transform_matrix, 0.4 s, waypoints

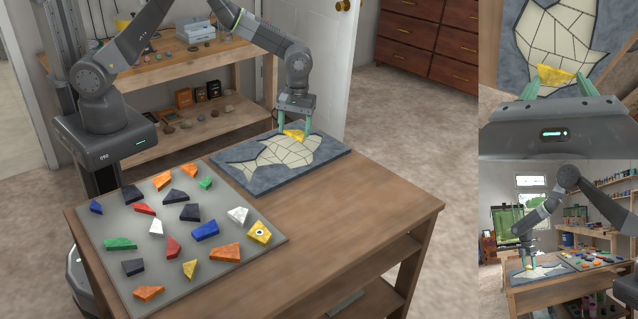R 535 406 62, -1 -1 -100, -90 -43 1, 72. Base. Camera 1300 -426 719, -65 52 -56, 64 77 -3
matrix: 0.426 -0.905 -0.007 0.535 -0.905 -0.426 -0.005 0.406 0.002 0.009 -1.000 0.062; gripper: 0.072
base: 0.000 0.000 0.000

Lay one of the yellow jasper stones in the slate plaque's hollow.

matrix: 0.583 -0.813 0.001 0.541 -0.813 -0.583 -0.008 0.477 0.007 0.004 -1.000 0.049; gripper: 0.062
